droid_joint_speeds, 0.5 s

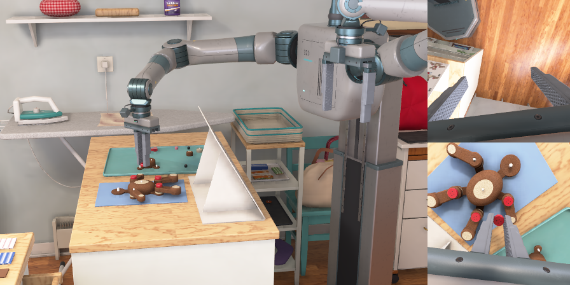R joints 85 45 -99 92 -94 78 28, 641 -294 88, 0 1 -100, 35 -94 -1, 21. L joints -5 113 23 120 -62 93 -144, 407 456 398, 0 0 -100, 0 100 0, 128. Torso joints 799. Base. Camera 1360 1517 736, -46 -84 -29, -87 48 -1

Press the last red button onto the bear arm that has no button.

[-0.07, -0.47, 0.04, -0.54, 0.02, 0.00, -0.11, 1.00, 0.01, 0.00, 0.00, 0.00, 0.00, 0.00, 0.00, 0.00, 0.000, 0.000, 0.000, 0.000]
